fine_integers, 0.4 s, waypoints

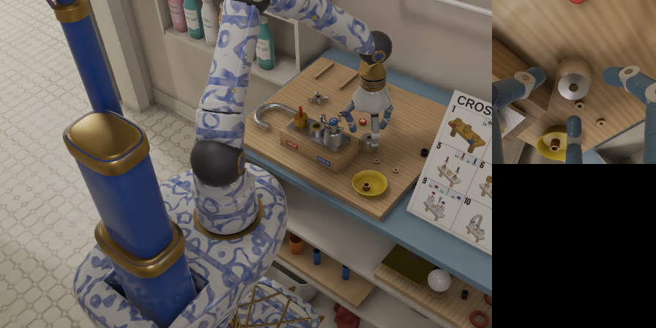R 473 -113 817, 1 0 -100, 24 -97 0, 67, tips 0 -41 146, 36 21 147, -36 21 147. Base. Camera -485 -652 1799, 49 52 -70, 65 -76 -10
47323,-11312,81700,-31187,-3723,-96,6676,0,-4135,14632,3600,2057,14656,-3577,2070,14665,0,0,0

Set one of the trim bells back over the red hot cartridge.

47258,-11318,80274,-31278,-3713,-84,5806,0,-3581,14634,3189,1851,14657,-3166,1764,14665,7,-1,-3
